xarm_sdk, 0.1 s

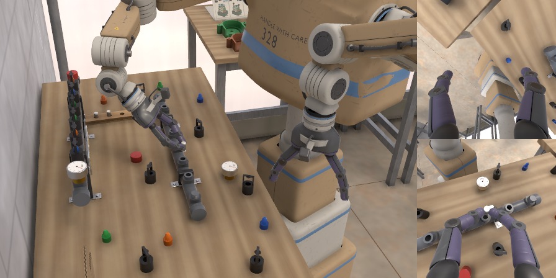R 351 -104 107, -49 50 -71, 72 70 0, 6, tips 0 -11 146, 0 11 146. L 290 277 188, 0 0 -100, 50 -87 0, 126, tips 0 75 146, 0 -74 147. Base. Camera 938 791 840, -50 -66 -56, -80 60 1
right.set_servo_cartesian([351.4, -103.6, 106.7, 179.9, -44.7, 134.2])
right.set_gripper_position(42)
right.move_thumb(0.0, -11.5, 145.9)
right.move_index(0.0, 11.4, 146.3)
left.set_servo_cartesian([290.5, 276.5, 188.0, -179.9, -0.2, 29.8])
left.set_gripper_position(850)
left.move_thumb(0.0, 74.6, 146.0)
left.move_index(0.0, -74.0, 146.6)
base.move(0.0, 0.0, 0.0)

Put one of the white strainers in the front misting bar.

right.set_servo_cartesian([351.4, -104.1, 105.3, 179.9, -44.7, 134.2])
right.set_gripper_position(0)
right.move_thumb(0.0, -7.1, 144.6)
right.move_index(0.0, 5.0, 144.2)
left.set_servo_cartesian([290.5, 276.4, 188.0, -179.9, -0.2, 29.8])
base.move(0.2, 0.0, 0.0)
